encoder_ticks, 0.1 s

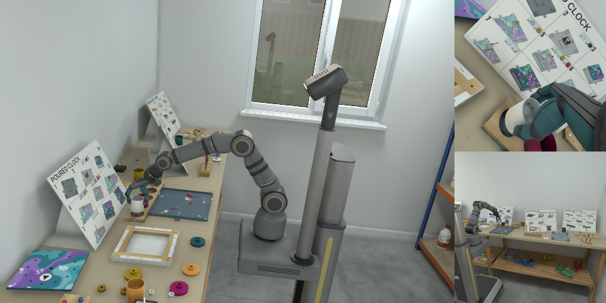R joints -2 27 -2 89 2 27 -2, 607 18 893, 0 0 -100, 100 2 0, 44, tips 13 11 104, 17 68 105, 3 68 105. Torso joints 447. Base. Camera 222 1328 1625, 3 -94 -34, -99 -6 9
2029,2351,2031,3063,2070,2360,2025,44,13,11,104,17,68,105,3,68,105,447,0,0,2048

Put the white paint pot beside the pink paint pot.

2042,2365,2043,3076,2080,2330,2008,29,14,31,100,17,54,103,3,59,103,447,0,0,2048
